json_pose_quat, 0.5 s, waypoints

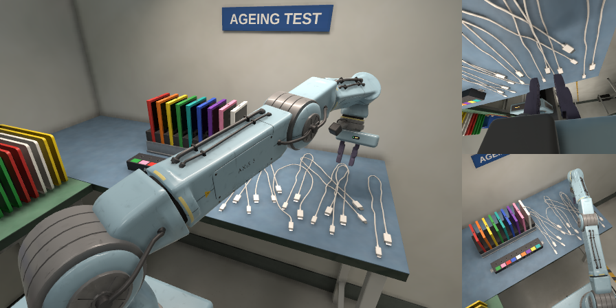R 663 -288 915, -29 7 -95, -22 -98 0, 22. Camera -77 -248 1271, 82 34 -45, 38 -92 0
{"arm": {"position": [0.663, -0.288, 0.915], "rotation": [0.018, -0.983, 0.108, 0.150], "gripper": 0.022}}

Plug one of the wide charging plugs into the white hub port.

{"arm": {"position": [0.595, -0.120, 0.902], "rotation": [-0.008, -0.981, -0.037, 0.189]}}
